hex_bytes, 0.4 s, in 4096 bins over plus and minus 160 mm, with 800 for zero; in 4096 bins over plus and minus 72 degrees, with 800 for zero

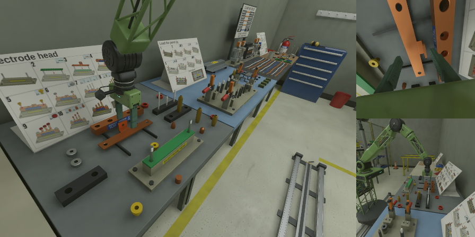R -149 384 528, 0 100 0, -79 0 61, 68. Base. Camera 446, 7 55 83, 99 -12 0

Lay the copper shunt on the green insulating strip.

80C7FA8CE80080080057E800800800
